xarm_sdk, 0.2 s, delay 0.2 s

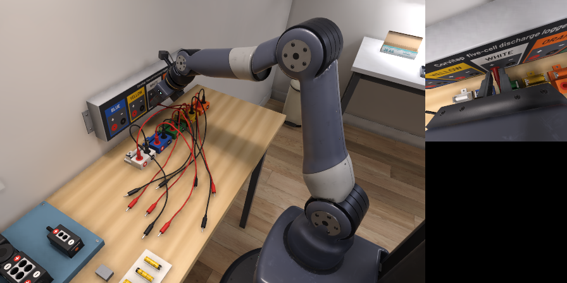R 672 -96 122, 62 0 -79, 2 -100 1, 17. Base. Camera 146 486 625, 35 -67 -66, -86 -51 7
arm.set_servo_cartesian([672.5, -95.6, 121.7, 179.4, -38.0, 1.4])
arm.set_gripper_position(134)
base.move(0.0, 0.0, 0.0)

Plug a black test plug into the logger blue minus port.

arm.set_servo_cartesian([673.4, -95.2, 133.6, 179.5, -38.3, 1.6])
base.move(0.2, 0.0, 0.0)
